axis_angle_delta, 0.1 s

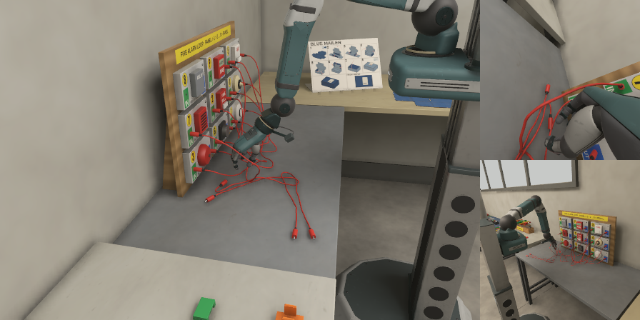R 561 231 880, 23 -18 -96, 71 71 3, 15, tips 15 26 124, 15 68 125, 7 44 74. Base. Camera 155 1236 1442, 34 -83 -45, -93 -36 -4

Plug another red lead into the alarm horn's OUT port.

position: 0.6 -0.6 0.2; rotation: 0.48 0.37 -0.80 15.7; gripper: 1.4; thumb: 0.0 0.0 0.0; index: 0.0 0.0 0.0; middle: 0.0 -0.1 0.0
base: 0.0 0.0 0.0
